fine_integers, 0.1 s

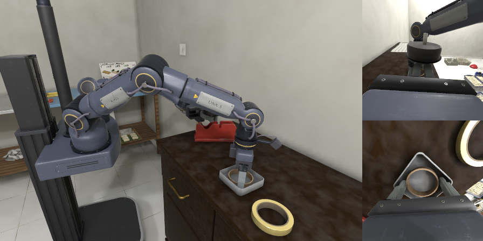R 547 -526 24, 0 0 -100, -59 -81 0, 88. L 516 -363 180, 10 -100 -1, -100 -10 0, 7. Base. Camera 171 -972 457, 31 87 -38, 94 -34 0
54737,-52594,2412,29851,-9747,12,8839,51634,-36299,17974,12834,-11673,12795,723,0,0,0

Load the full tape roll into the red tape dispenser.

54655,-52685,4836,29853,-9743,12,8839,51624,-36295,17990,12829,-11673,12800,45,5,-6,-1
